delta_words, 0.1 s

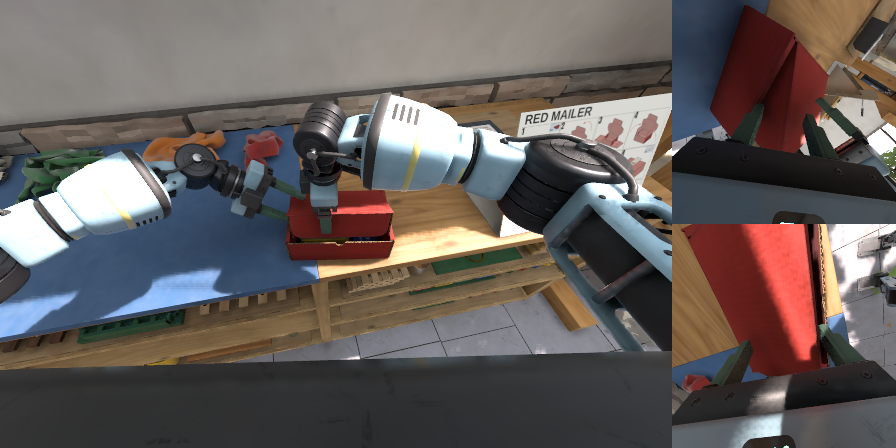R -22 431 363, 0 99 13, 3 13 -99, 92. L -98 441 378, 82 57 2, 53 -78 33, 56. Base. Head -1 53. Camera 557, 0 80 60, 100 0 0

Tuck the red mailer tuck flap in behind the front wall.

R down 19 tipaway 3 close 1 L left 1 down 10 away 2 tipleft 1 open 2 E501500
